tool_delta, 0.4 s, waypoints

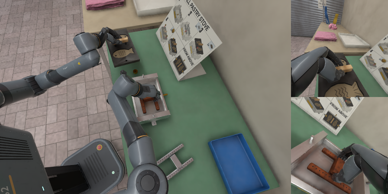R 20 672 306, 0 100 0, 97 0 24, 50, tips 16 15 123, 27 81 125, 6 82 125, -15 77 121. L -134 550 578, 68 70 23, 32 0 -95, 11, tips 17 -34 123, 25 -61 125, 6 -61 125, -13 -54 120. Base. Camera 723, 1 91 41, 100 -1 0

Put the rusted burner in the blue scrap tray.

R500500475500500500485t504532492i498479497m500487498r500498500 L501501496500500500489t509456472i498530485m500518491r500504498 B500500500
